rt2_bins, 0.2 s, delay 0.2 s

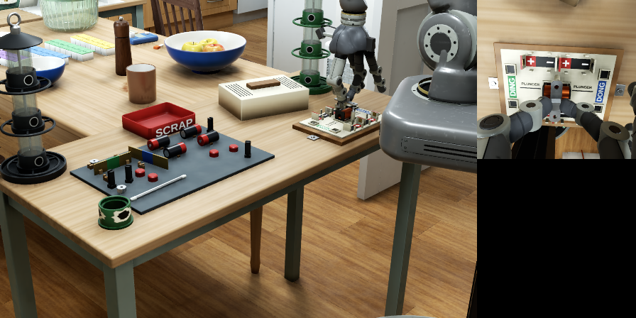R 327 -309 845, 0 2 -100, -40 -92 -2, 8, tips 0 -18 175, 30 101 174, 0 14 177, -30 108 170. Base. Camera -20 1280 1403, 34 -84 -42, -93 -37 1

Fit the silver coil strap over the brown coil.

0 128 127 127 128 128 128 255 128 128 128 128 128 128 128 128 128 128 128 128 128 128 128
